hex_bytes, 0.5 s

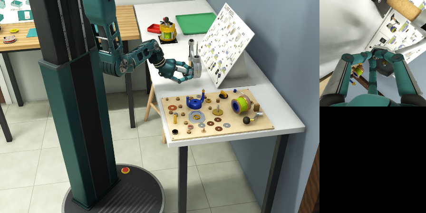R 122 823 1428, 91 39 13, 37 -92 12, 10, tips 0 -12 151, 13 7 152, -12 7 152. Base. Camera 883, -2 57 82, 100 3 0

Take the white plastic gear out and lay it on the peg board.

8067EE7D2800800800FFF800800800800800800800800800800800800
